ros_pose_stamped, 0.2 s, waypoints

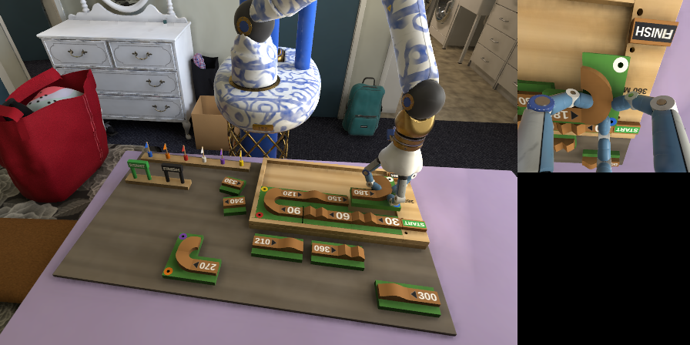R 417 354 66, 1 0 -100, 50 87 0, 27, tips 0 -25 133, 17 11 132, -17 10 132. Base. Camera 982 78 594, -76 -5 -65, -7 100 0
pose: {position: {x: 0.4170, y: 0.3537, z: 0.0660}, orientation: {x: 0.256, y: 0.967, z: 0.001, w: 0.002}}
gripper: {position: 0.0270}
thumb: {thumb_x: 0.0000, thumb_y: -0.0248, thumb_z: 0.1330}
index: {index_x: 0.0166, index_y: 0.0107, index_z: 0.1316}
middle: {middle_x: -0.0169, middle_y: 0.0105, middle_z: 0.1317}
base: {forward: 0.0000, left: 0.0000, turn_left: 0.000}

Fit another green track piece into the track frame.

pose: {position: {x: 0.4168, y: 0.3529, z: 0.0657}, orientation: {x: 0.256, y: 0.967, z: 0.002, w: 0.002}}
gripper: {position: 0.0119}
thumb: {thumb_x: 0.0000, thumb_y: -0.0138, thumb_z: 0.1270}
index: {index_x: 0.0146, index_y: 0.0017, index_z: 0.1276}
middle: {middle_x: -0.0139, middle_y: 0.0015, middle_z: 0.1277}
